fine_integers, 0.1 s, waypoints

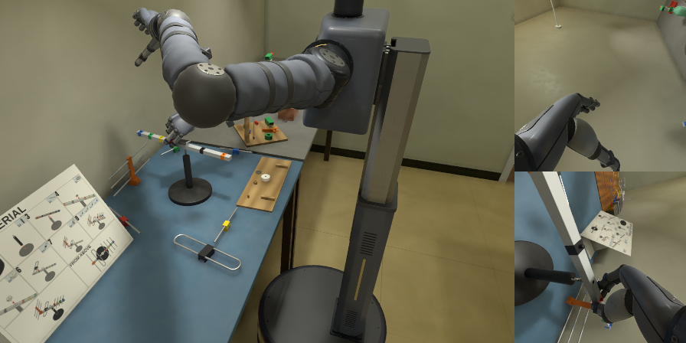R 571 53 200, 67 -7 -74, 9 100 -1, 12, tips 15 34 124, 23 61 125, 6 61 125, -10 43 56, -22 42 51. L 548 165 545, 79 -11 -61, -26 84 -48, 96, tips 15 12 123, 21 -106 124, 4 -106 125, -13 -107 122, -28 -104 102. Camera -51 993 792, 27 -79 -55, -95 -32 0
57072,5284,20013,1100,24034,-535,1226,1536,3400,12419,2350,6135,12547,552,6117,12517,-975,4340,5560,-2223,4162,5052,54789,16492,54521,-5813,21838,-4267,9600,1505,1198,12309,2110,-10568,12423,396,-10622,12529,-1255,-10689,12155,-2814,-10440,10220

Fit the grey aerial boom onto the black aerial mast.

57126,5575,19161,1043,24037,-509,75,1726,5515,11591,2174,5061,12164,525,5068,12095,-983,4353,5551,-2196,4164,5041,54739,16453,54501,-5815,21837,-4268,9600,1501,1195,12310,2112,-10562,12425,395,-10616,12531,-1257,-10692,12153,-2815,-10437,10222
